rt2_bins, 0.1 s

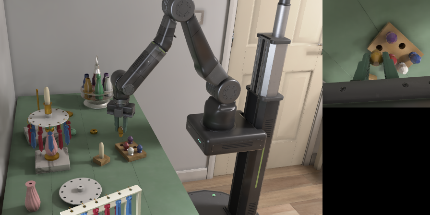R 511 -22 96, 0 0 -100, -87 49 0, 23. Base. Camera 785 1353 867, -28 -86 -43, -96 29 6

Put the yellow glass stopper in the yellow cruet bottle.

0 131 112 137 128 128 118 254 128 128 128
